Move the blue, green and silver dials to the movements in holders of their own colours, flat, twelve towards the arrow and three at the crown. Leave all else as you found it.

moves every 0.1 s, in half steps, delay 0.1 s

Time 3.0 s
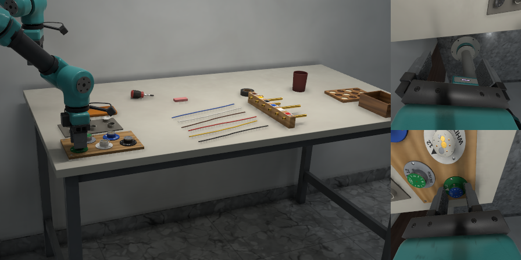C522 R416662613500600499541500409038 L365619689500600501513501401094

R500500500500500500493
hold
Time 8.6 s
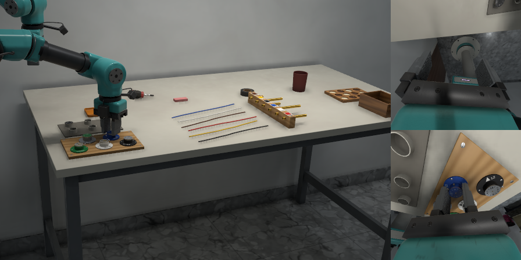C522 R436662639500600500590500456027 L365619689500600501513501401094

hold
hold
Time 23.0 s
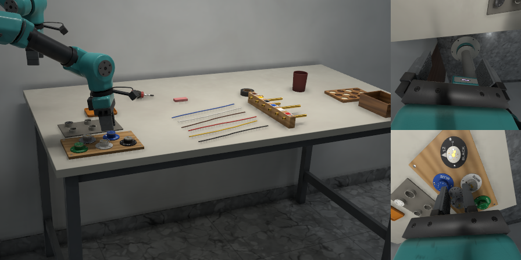C522 R433654631515599500503500400027 L365619689500600501513501401094

R434500505499486502500
R453502504501486503500
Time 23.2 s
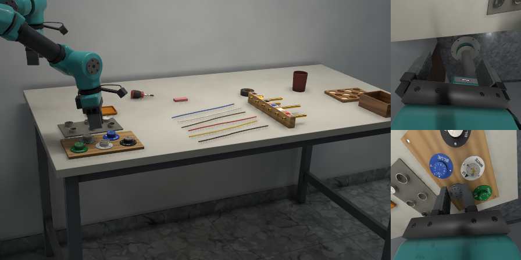C522 R425654631514599501509499400027 L365619689500600501513501401094

R468502503502488501500
R483504501500494500500
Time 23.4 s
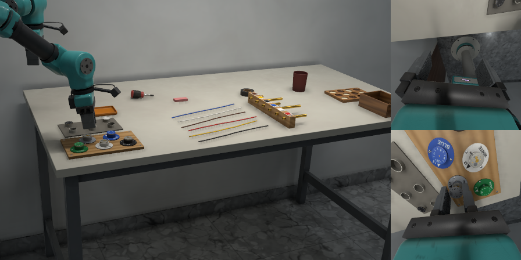C522 R420654632514599502514500401027 L365619689500600501513501401094

hold
hold
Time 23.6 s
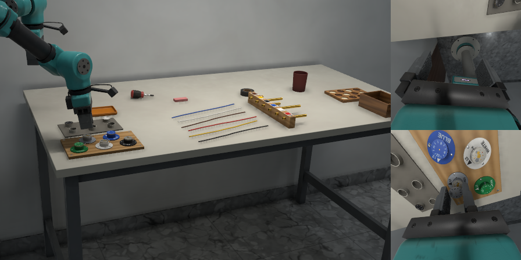C522 R419654632514599502516500401027 L365619689500600501513501401094

hold
R499520496
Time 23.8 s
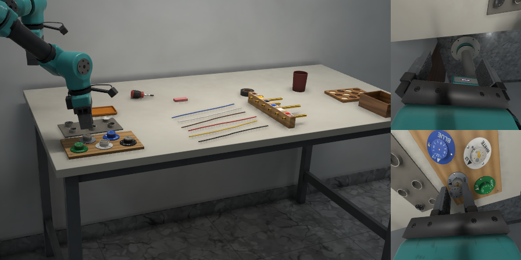C522 R419654632514599502516500401027 L365619689500600501513501401094

R498540493
R497536495
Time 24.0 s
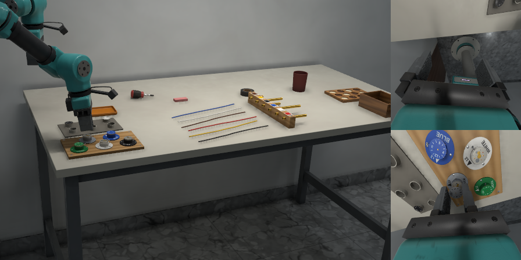C522 R419657631514599502516500401027 L365619689500600501513501401094

R501520498
R500510500
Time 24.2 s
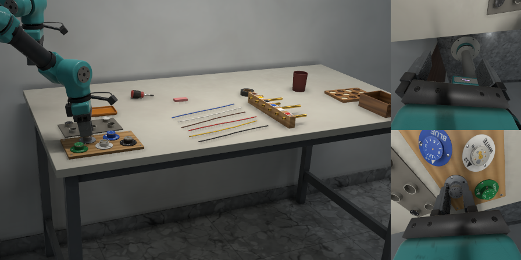C522 R418660631514599502515500401027 L365619689500600501513501401094

R500506500
hold
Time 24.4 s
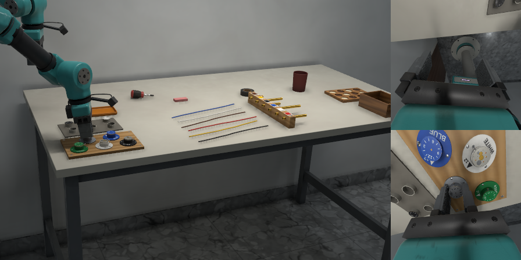C522 R418661631514599502515500401027 L365619689500600501513501401094

R500502500
hold
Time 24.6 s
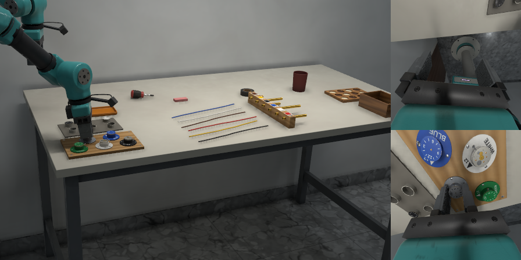C522 R419662631514599502515500401027 L365619689500600501513501401094

hold
hold
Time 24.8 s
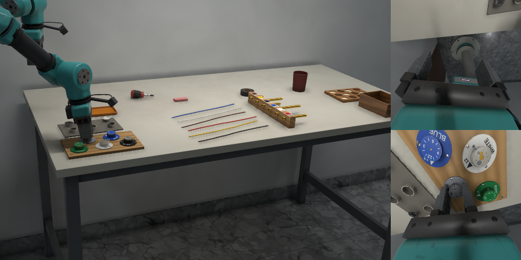C522 R418662631514599502515500401027 L365619689500600501513501401094

R500502500
R499502502
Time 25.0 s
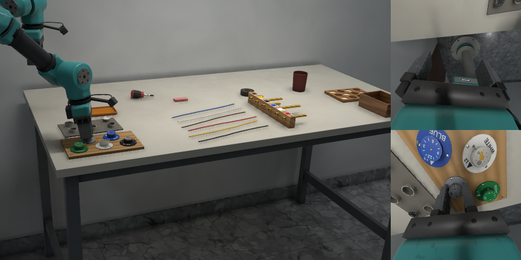C522 R418662631514599502515500401027 L365619689500600501513501401094

hold
hold
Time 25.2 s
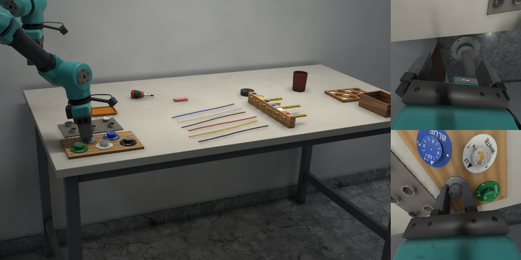C522 R418662631514599502515500401027 L365619689500600501513501401094

R500502500
hold
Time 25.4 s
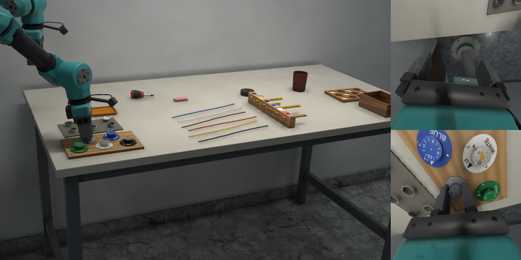C522 R418662631514599502515500401027 L365619689500600501513501401094

hold
hold
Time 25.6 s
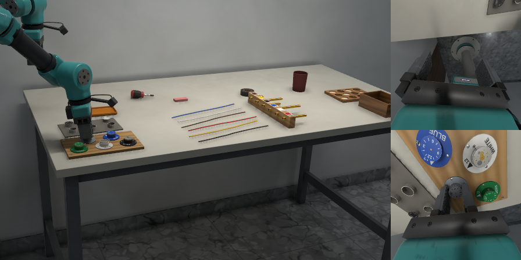C522 R418662631514599502515500401027 L365619689500600501513501401094

hold
hold
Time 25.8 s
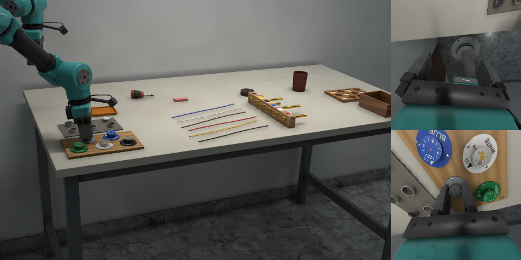C522 R418662631514599502515500401027 L365619689500600501513501401094

R500502500
hold
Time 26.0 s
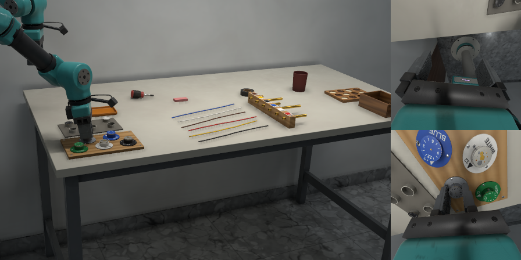C522 R418662631514599502515500401027 L365619689500600501513501401094

hold
hold
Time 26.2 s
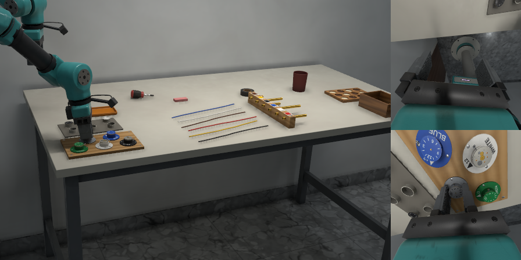C522 R418662631514599502515500401027 L365619689500600501513501401094

R500500500500500500511
hold
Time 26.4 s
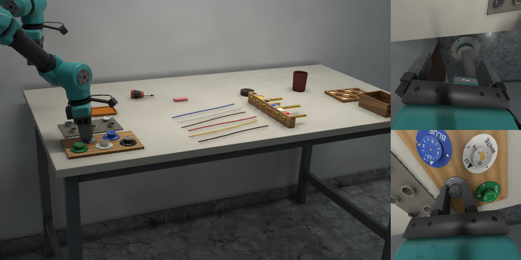C522 R418662631514599502515500401028 L365619689500600501513501401094

hold
hold
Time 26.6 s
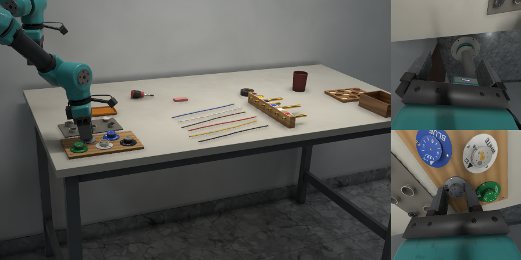C522 R418662631514599502515500401038 L365619689500600501513501401094

R500496500
R500488500
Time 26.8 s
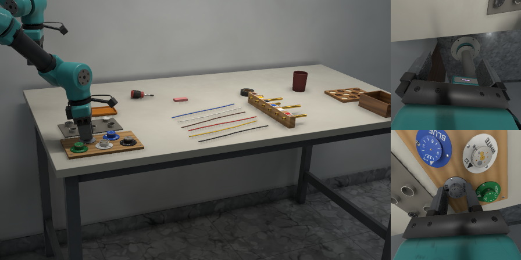C522 R418662631514599502515500401038 L365619689500600501513501401094

R500478500
R499468497
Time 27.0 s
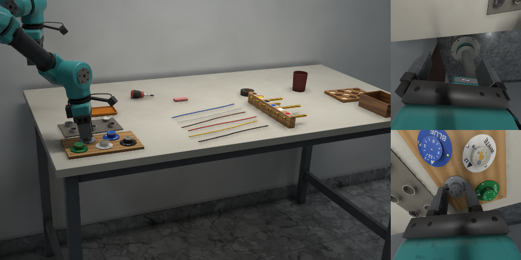C522 R418660631514599502515500401038 L365619689500600501513501401094

R493456489
R485440481
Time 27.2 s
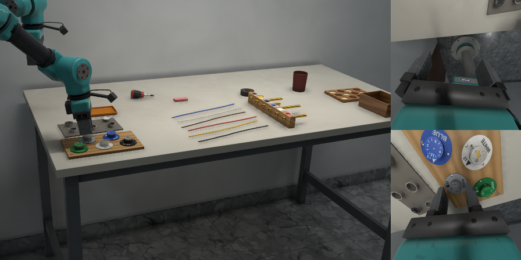C522 R418657631514599502515500401038 L365619689500600501513501401094

R479436473
R476438468
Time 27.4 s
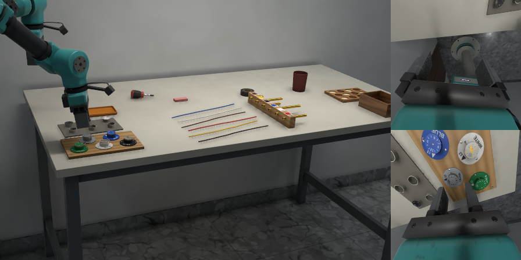C522 R416650628514599502516500401038 L365619689500600501513501401094

R476448468
R479460473
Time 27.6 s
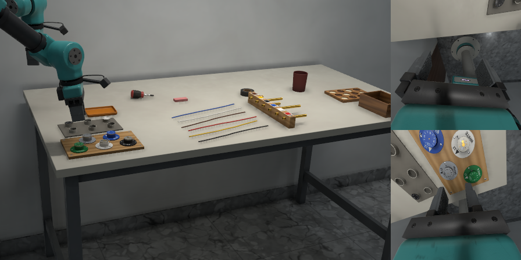C522 R414643624514599502515500401038 L365619689500600501513501401094

R485476481
R494490492
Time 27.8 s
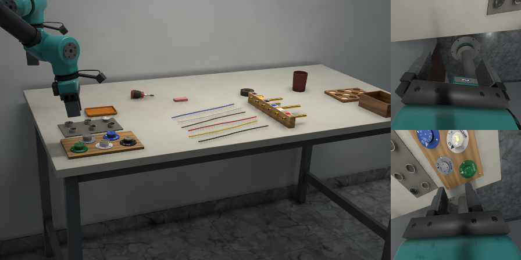C522 R411640622514599502515500401038 L365619689500600501513501401094

hold
hold
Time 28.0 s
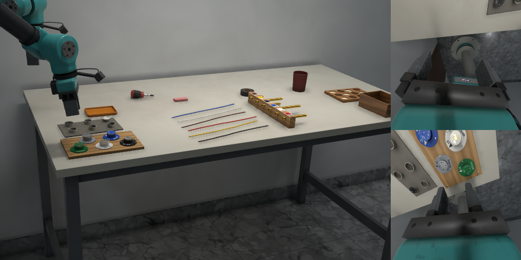C522 R411639621514599502515500401038 L365619689500600501513501401094

hold
hold
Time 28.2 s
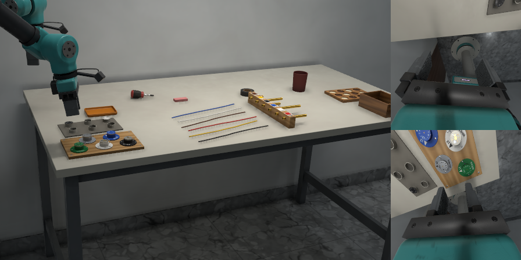C522 R411639621514599502515500401038 L365619689500600501513501401094

hold
hold
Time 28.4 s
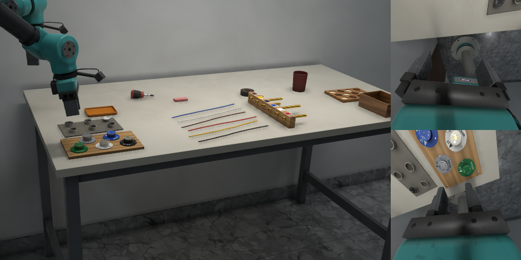C522 R411639621514599502515500401038 L365619689500600501513501401094

hold
hold
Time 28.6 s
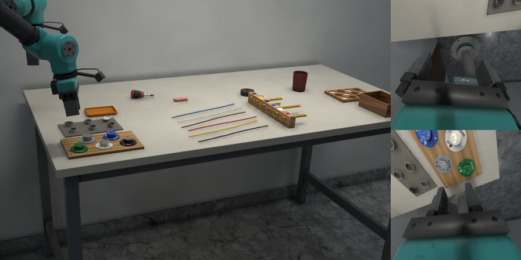C522 R411639621514599502515500401038 L365619689500600501513501401094

hold
hold
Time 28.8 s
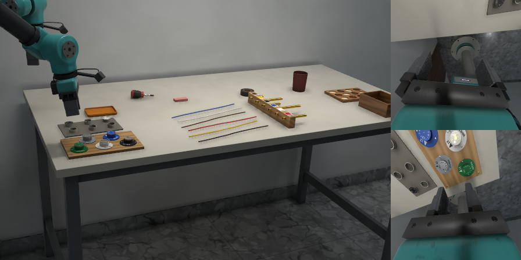C522 R411639621514599502515500401038 L365619689500600501513501401094

hold
hold
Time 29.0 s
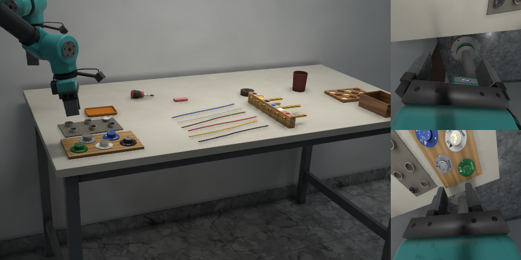C522 R411639621514599502515500401038 L365619689500600501513501401094

hold
hold
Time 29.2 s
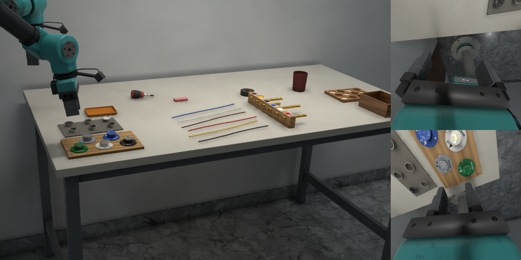C522 R411639621514599502515500401038 L365619689500600501513501401094

done
